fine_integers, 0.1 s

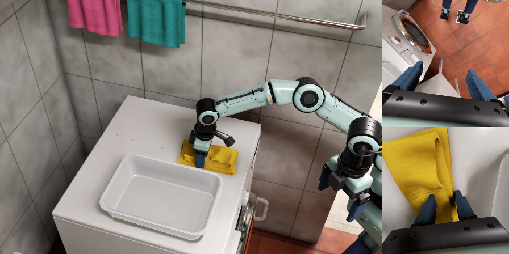R 417 -514 27, 4 -3 -100, 67 75 0, 42. L 292 -54 279, 0 0 -100, 0 100 0, 94. Camera 906 341 1159, -33 -63 -71, -89 46 1
41678,-51358,2686,11039,28896,-249,4200,29225,-5374,27944,11,31398,-7,9400

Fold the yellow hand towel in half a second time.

40091,-49866,2488,11230,29400,-16,5200,29241,-5387,27923,8,31399,-6,9400
